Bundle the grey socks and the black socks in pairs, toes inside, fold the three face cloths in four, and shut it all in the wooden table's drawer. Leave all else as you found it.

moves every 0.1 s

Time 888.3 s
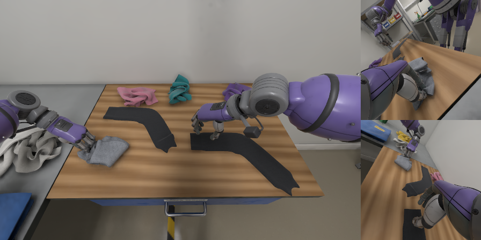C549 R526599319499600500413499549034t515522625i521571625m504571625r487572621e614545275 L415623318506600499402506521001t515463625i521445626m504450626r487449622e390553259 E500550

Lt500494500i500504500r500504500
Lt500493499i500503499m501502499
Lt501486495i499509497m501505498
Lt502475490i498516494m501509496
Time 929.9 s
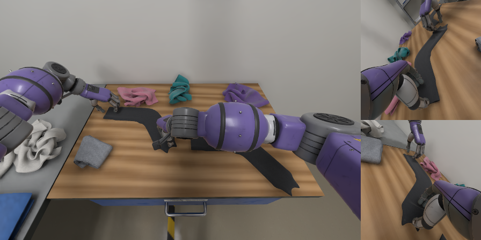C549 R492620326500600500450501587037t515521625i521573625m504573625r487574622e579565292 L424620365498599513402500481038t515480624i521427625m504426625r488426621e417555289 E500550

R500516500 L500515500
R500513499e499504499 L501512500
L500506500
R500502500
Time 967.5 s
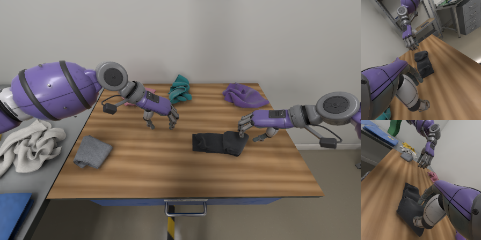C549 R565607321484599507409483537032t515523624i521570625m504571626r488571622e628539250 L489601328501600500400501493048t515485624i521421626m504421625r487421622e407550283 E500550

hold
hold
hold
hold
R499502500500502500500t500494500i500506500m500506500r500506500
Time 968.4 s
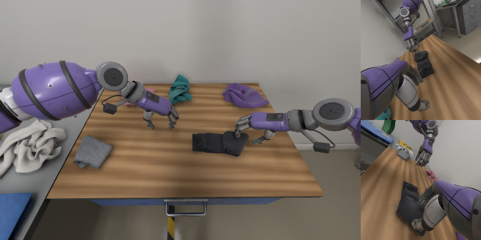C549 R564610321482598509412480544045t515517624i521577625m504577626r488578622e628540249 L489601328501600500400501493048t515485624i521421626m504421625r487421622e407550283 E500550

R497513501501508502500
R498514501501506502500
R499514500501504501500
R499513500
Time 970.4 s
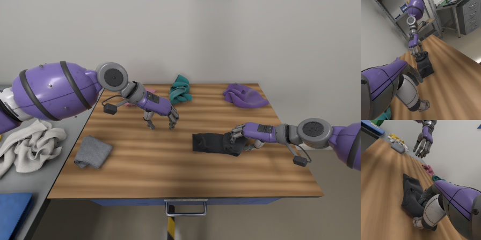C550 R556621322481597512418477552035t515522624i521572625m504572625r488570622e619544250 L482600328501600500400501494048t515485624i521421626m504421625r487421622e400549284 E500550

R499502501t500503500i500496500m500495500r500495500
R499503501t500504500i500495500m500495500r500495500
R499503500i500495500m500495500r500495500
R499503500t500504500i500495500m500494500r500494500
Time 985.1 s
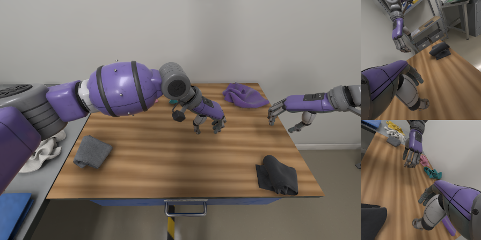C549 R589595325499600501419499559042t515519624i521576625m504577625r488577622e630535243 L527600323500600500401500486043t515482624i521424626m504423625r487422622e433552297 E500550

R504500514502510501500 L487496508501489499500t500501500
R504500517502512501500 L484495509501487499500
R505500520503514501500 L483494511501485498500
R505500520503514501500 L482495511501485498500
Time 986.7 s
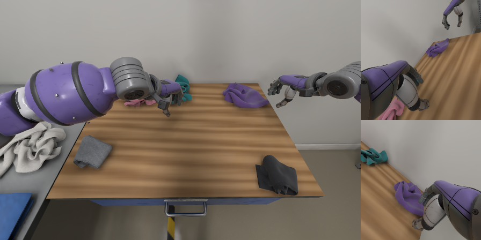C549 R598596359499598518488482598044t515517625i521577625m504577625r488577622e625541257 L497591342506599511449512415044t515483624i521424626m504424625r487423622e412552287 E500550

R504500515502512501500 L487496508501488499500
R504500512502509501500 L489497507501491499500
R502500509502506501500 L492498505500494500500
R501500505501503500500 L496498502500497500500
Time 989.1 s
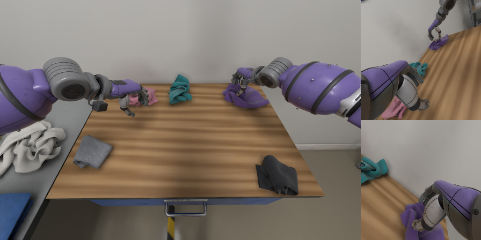C549 R568604386497597524489476596048t515516625i521578625m504579625r488579622e604550283 L467591339508599511438514422044t515483624i521424626m504424625r487423622e392545267 E500550

R484512513 L473503493500507500500
R489513509501499500500 L480502495500507500500
R494515506 L488501497500506500500
R497518504500499500500
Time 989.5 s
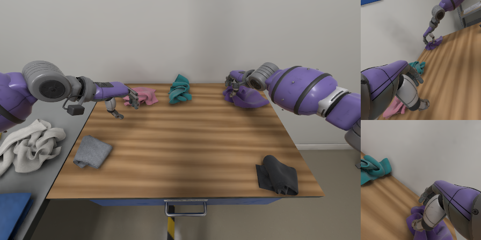C549 R563610389497597524487476596048t515516625i521578625m504579625r488579622e598553287 L459592337510599511431514429044t515483624i521424626m504424625r487423622e388543261 E500550

R499520502 L499500500499501500500
R500522501
R500522501 L500500500
R500518500
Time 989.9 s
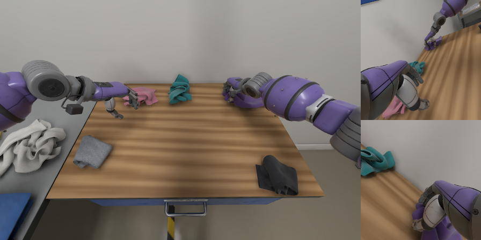C549 R563619390496597524487476596048t515516625i521578625m504579625r488579622e594557288 L459592337510599510431514429044t515483624i521424626m504424625r487423622e388543261 E500550

R500512500
R500507500
hold
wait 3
Rt500506500i500495500m500495500r500495500
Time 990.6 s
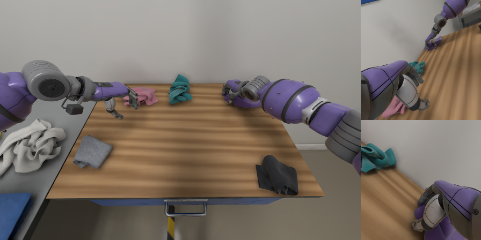C549 R563622390496597524487476596047t515516624i521578625m504578625r487579622e593559288 L459592337510599510431514429044t515483624i521424626m504424625r487423622e388543261 E500550

hold
Ri500495500m500495500r500495500
Rt500504500i500495500m500495500r500495500
Rt500504500i500495500m500495500r500495500
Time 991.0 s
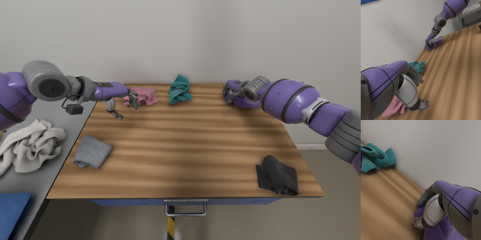C549 R563622390497597524487476596034t515522625i521571625m504571625r487572622e593559288 L459592337510599510431514429044t515483624i521424626m504424625r487423622e388543261 E500550

Rt500504500i500495500m500495500r500495500
Rt500505500i500495500m500495500r500495500
Rt500505500i500495500m500495500r500495500
Rt500505500i500495500m500495500r500495500
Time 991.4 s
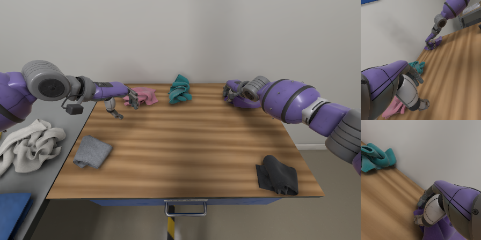C549 R563622390497597524487476596022t515528625i521565625m504565625r487567622e593559288 L459592337510599510431514429044t515483624i521424626m504424625r487423622e388543261 E500550

Rt500505500i500495500m500495500r500494500
Rt500505500i500495500m500495500r500494500
Rt500505500i500495500m500495500r500494500
Rt500506500i500494500m500495500r500494499
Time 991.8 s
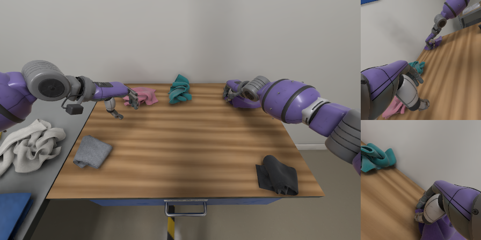C549 R563622390497597524487476596010t515533625i521558626m504559625r487561622e593559288 L459592337510599510431514429044t515483624i521424626m504424625r487423622e388543261 E500550

Rt500506500i500494500m500495500r500493499
Rt500507500i500494500m500495500r500494500
Rt500507499i500493499m500495500r500494500
Rt500509499i500492499m500494500r500494500
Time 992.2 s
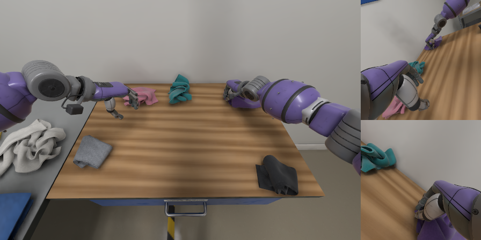C549 R563622390497597524487476596002t515536626i521554626m504554626r487555623e593559288 L459592337510599510431514429044t515483624i521424626m504424625r487423622e388543261 E500550

Rt500505499m500494500r501493499
Rt500506498i499496499m500495499r501493499
Rt501518494i499490496m500495497
Rt502530489i498485494m501493495
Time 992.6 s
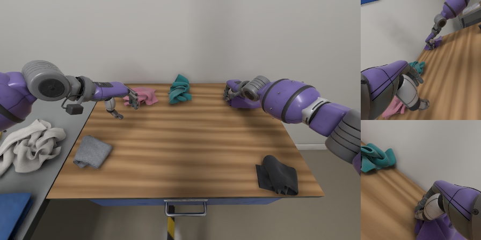C549 R563622390497597524487476596001t515536626i522552626m504551626r487551623e593559288 L459592337510599510431514429044t515483624i521424626m504424625r487423622e388543261 E500550

Rt503537484i498480491m501491494
Rr501493497
hold
hold
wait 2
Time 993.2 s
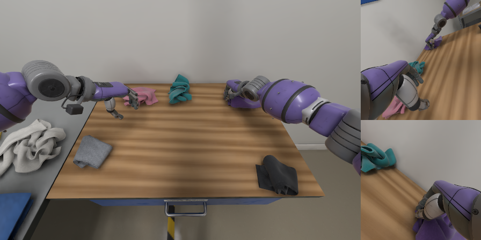C549 R563622390497597524487476596000t515537626i520553626m503551626r486548622e593559288 L459592337510599510431514429044t515483624i521424626m504424625r487423622e388543261 E500550

R500495498
R499489497
R498482495 L500500500
R498476493e513487495
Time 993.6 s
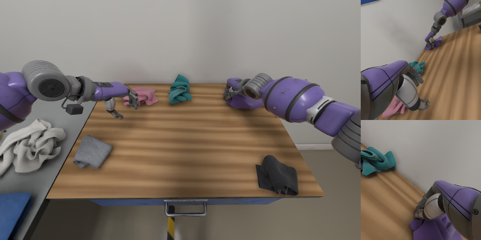C549 R563618388497597524487476596000t515538626i520553626m503551626r487546621e596557287 L459592337510599510431514429044t515483624i521424626m504424625r487423622e388543261 E500550

R497472491e515485495
R496471489
R495472488500500500500
R494469488501499500500
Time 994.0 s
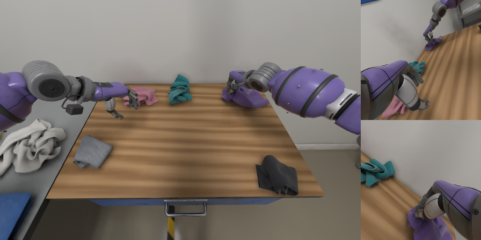C549 R561605384497597524487475596000t515538626i520553626m503551626r488544620e602552284 L459592337510599510431514429044t515483624i521424626m504424625r487423622e388543261 E500550

R494471487503498501500
R493473486504498501500
R492474485505497501500
R491474484506497501500
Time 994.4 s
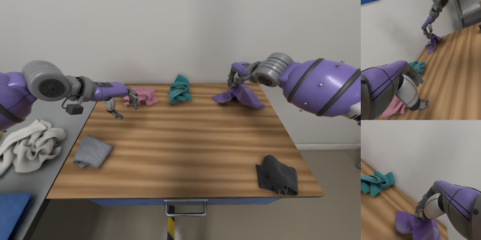C549 R558593378495595530484469594000t515538626i520553626m503551626r488544620e608549279 L459592337510599510431514429044t515483624i521424626m504424625r487423622e388543261 E500550

R491475483506497501500e513492488
R490474482505497502500
R489474483505496502500
R488474483506496501500
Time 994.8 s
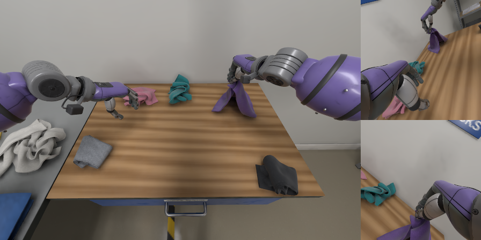C549 R553581371491592538481461590000t515538626i520554627m503551626r488544620e613546275 L459592337510599510431514429044t515483624i521424626m504424625r487423622e388543261 E500550

R488475482506497501500
R488476482505497501500
R488476483505497501500
R488476483506497502500
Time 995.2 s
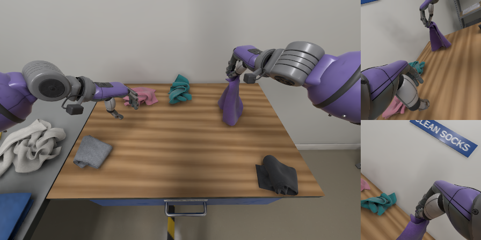C549 R548570363488588546477453585000t515538626i520554627m503552626r488544620e617544271 L459592337510599510431514429044t515483624i521424626m504424625r487423622e388543261 E500550

R488476483506496502500
R488476483506496502500
R488476483506496502500e505492494
R487477483506495502500
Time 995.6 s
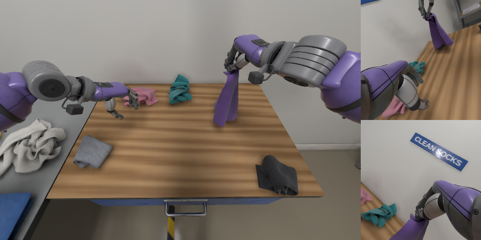C549 R542559356482583553474444579000t515539626i520554627m503552626r488544620e619542268 L459592337510599510431514429044t515483624i521424626m504424625r487423622e388543261 E500550

R487477484506495503500
R486477483506495503500
R486478483506496502500
R486478483506496502500
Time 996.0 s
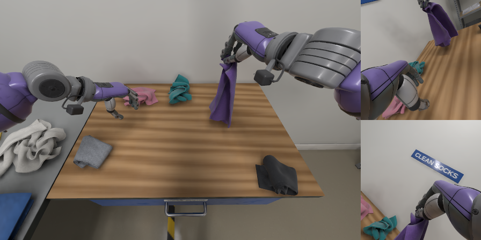C549 R536549349476577559471436571000t515539626i520555627m503552626r488544620e620541266 L459592337510599510431514429044t515483624i521424626m504424625r487423622e388543261 E500550

R487479484505496502500i499477490
R488481487505496502500
R490485489504497502500
R493490492503498501500
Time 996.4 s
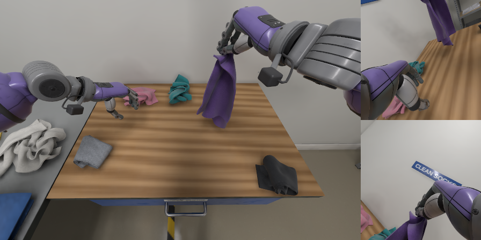C549 R531541343470572563470430565000t516543625i521548625m503553626r488544620e620540266 L459592337510599510431514429044t515483624i521424626m504424625r487423622e388543261 E500550

R496495496t502529486
R499499499500499500500
Ri498483492
R501500501
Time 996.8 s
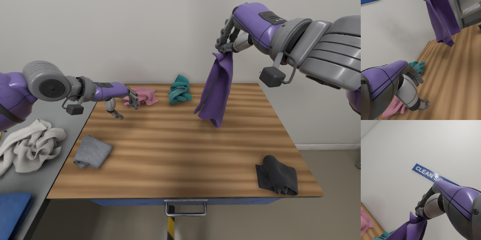C549 R530539342469571564469429564000t516543625i521550625m503552626r488544620e620540266 L459592337510599510431514429044t515483624i521424626m504424625r487423622e388543261 E500550

hold
R500500500
hold
hold
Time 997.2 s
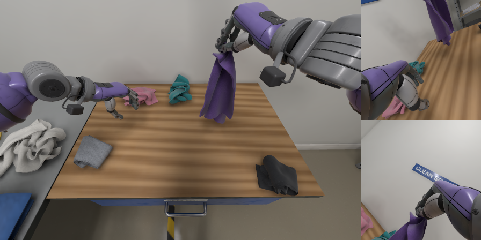C549 R530539342469571563469429564000t516543625i521550626m503552626r488544620e620540266 L459592337510599510431514429044t515483624i521424626m504424625r487423622e388543261 E500550

hold
hold
hold
hold
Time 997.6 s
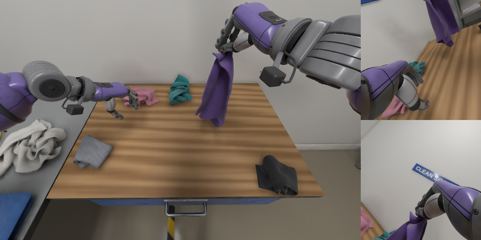C549 R530539342469571563469429564000t516543625i521550626m503552626r488544620e620540266 L459592337510599510431514429044t515483624i521424626m504424625r487423622e388543261 E500550

hold
hold
hold
hold
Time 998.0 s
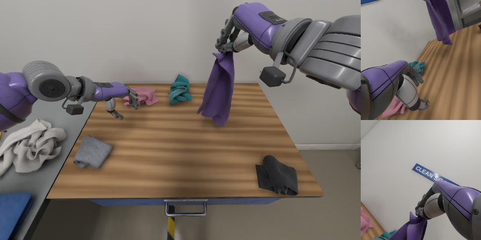C549 R530539342469571563469429564000t516543625i521550626m503552626r488544620e620540266 L459592337510599510431514429044t515483624i521424626m504424625r487423622e388543261 E500550

hold
hold
hold
hold
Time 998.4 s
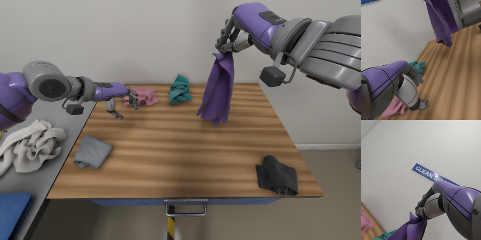C549 R530539342469571563469429564000t516543625i521550626m503552626r488544620e620540266 L459592337510599510431514429044t515483624i521424626m504424625r487423622e388543261 E500550

hold
hold
hold
hold
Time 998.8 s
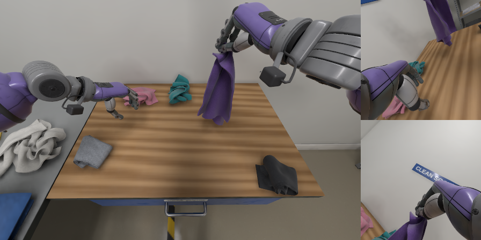C549 R530539342469571563469429564000t516543625i521550626m503552626r488544620e620540266 L459592337510599510431514429044t515483624i521424626m504424625r487423622e388543261 E500550

hold
hold
hold
hold
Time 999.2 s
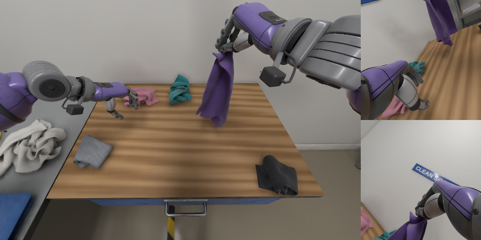C549 R530539342469571563469429564000t516543625i521550626m503552626r488544620e620540266 L459592337510599510431514429044t515483624i521424626m504424625r487423622e388543261 E500550

hold
hold
hold
hold
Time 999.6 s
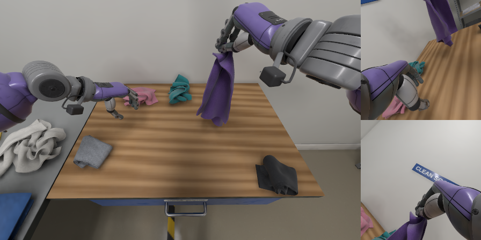C549 R530539342469571563469429564000t516543625i521550626m503552626r488544620e620540266 L459592337510599510431514429044t515483624i521424626m504424625r487423622e388543261 E500550

hold
hold
hold
hold
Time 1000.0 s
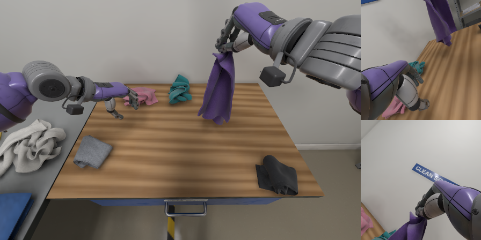C549 R530539342469571563469429564000t516543625i521550626m503552626r488544620e620540266 L459592337510599510431514429044t515483624i521424626m504424625r487423622e388543261 E500550

hold
hold
hold
hold
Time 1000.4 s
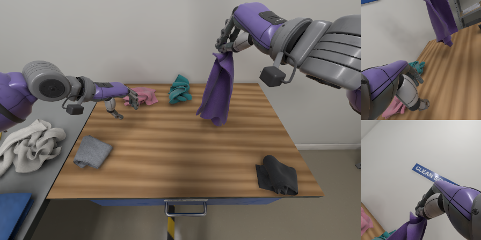C549 R530539342469571563469429564000t516543625i521550626m503552626r488544620e620540266 L459592337510599510431514429044t515483624i521424626m504424625r487423622e388543261 E500550

hold
hold
hold
hold
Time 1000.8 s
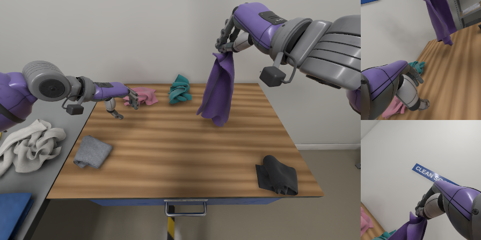C549 R530539342469571563469429564000t516543625i521550626m503552626r488544620e620540266 L459592337510599510431514429044t515483624i521424626m504424625r487423622e388543261 E500550

hold
hold
hold
hold
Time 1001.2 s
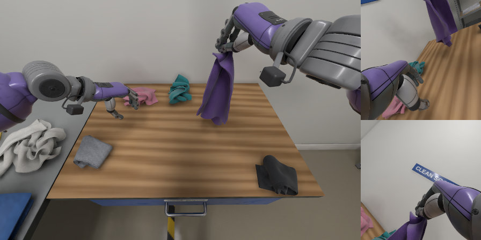C549 R530539342469571563469429564000t516543625i521550626m503552626r488544620e620540266 L459592337510599510431514429044t515483624i521424626m504424625r487423622e388543261 E500550

hold
hold
hold
hold
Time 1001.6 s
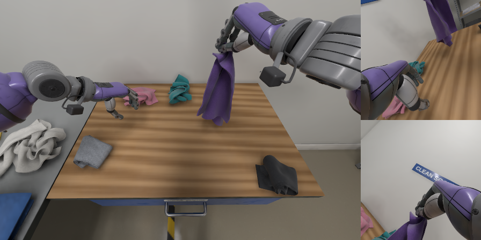C549 R530539342469571563469429564000t516543625i521550626m503552626r488544620e620540266 L459592337510599510431514429044t515483624i521424626m504424625r487423622e388543261 E500550

hold
hold
hold
hold
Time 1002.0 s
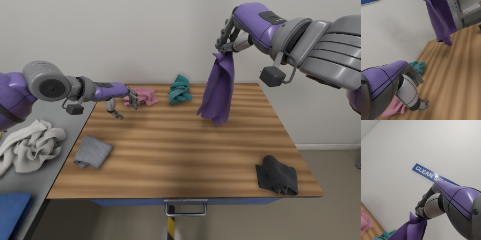C549 R530539342469571563469429564000t516543625i521550626m503552626r488544620e620540266 L459592337510599510431514429044t515483624i521424626m504424625r487423622e388543261 E500550

hold
hold
hold
hold
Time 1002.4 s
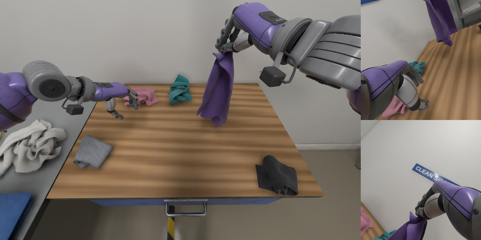C549 R530539342469571563469429564000t516543625i521550626m503552626r488544620e620540266 L459592337510599510431514429044t515483624i521424626m504424625r487423622e388543261 E500550

hold
hold
hold
hold
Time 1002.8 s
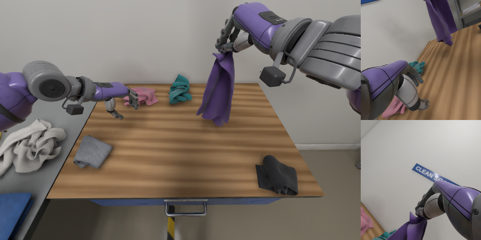C549 R530539342469571563469429564000t516543625i521550626m503552626r488544620e620540266 L459592337510599510431514429044t515483624i521424626m504424625r487423622e388543261 E500550

hold
R499500502500502500500 L500499499500498498500t500498500i500503500m500502500r500503499
R498501504500503500500 L500498498501496496500m500501500r500505499
R496501506500504500500 L501497496501493494500t501488499i500507499m500503500r500504500
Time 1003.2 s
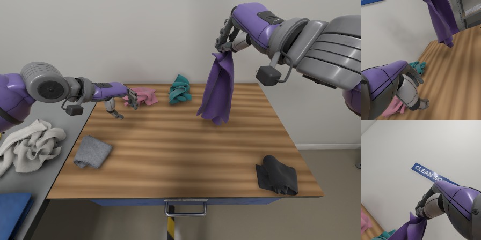C549 R530540343471571564470429564000t516543625i521550626m503553626r488544620e619540268 L459591337512599511434516427041t515481624i521426626m504425625r487425621e387543259 E500550

R495501507500506500500 L502497495501491492500t500500501i500501500m501500500
R494502509500507500500e489502516 L502496496501490491500t500492499i500506499m500504499
R494502510500508500500 L503496496501488490500t500503500i500498500m500501500
R494501510500508500500 L504495496501487489500t500502500i500498500
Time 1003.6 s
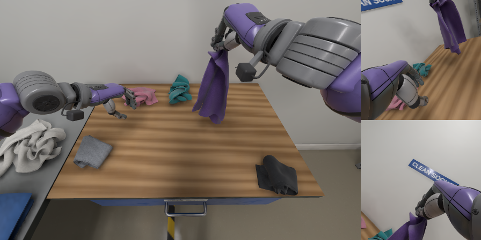C549 R528540347477571567477429567000t516543625i521550626m503553626r488544620e614542275 L461590335523596515449525418031t515475624i521431625m504428625r487427622e385543255 E500550

R495502509500508500500 L505496495501488489500
R495502508500508500500 L506496495502488489500
R495502508500508500500 L506497496501488490500
R495501508501508500500 L507497497501488490500
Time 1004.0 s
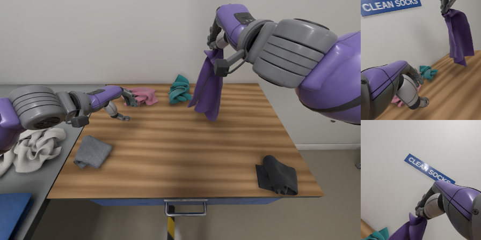C549 R526541351485571569485430569000t516543625i521550626m503553626r488544620e608544281 L464588334535591522469533411036t515478624i521428625m504427625r487427622e384545250 E500550

R495501507500508500500 L508496498501488489500
R495501506500508500500 L509496498501488489500
R496501505500508499500 L509496497501487489500
R497501504500508499500 L510496497502487489500
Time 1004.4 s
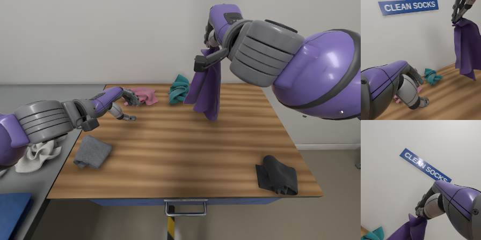C549 R524542353494571570494429571000t515543625i521550626m503553626r488544620e601545287 L468586333544584531493538408036t515479624i521428625m504427625r487427622e385550249 E500550

R497500504500508500500 L510497498502488489500e505514502
R497500503500508500500 L510497498501488490500
R498500502500508500500e486498510 L510497498501488490500
R499500501500507500500 L511497498501487489500
